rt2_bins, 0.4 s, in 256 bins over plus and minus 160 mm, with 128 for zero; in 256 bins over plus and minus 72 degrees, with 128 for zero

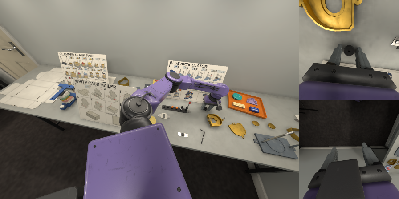R 400 -400 353, 1 0 -100, 29 96 0, 73. L 609 366 17, 0 0 -100, -89 46 0, 41. Base. Head 74 52. Camera 71 72 673, 17 59 -79, 96 -27 0

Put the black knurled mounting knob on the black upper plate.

0 128 128 128 128 128 128 57 128 128 128 128 128 128 251 128 128 128 128 128
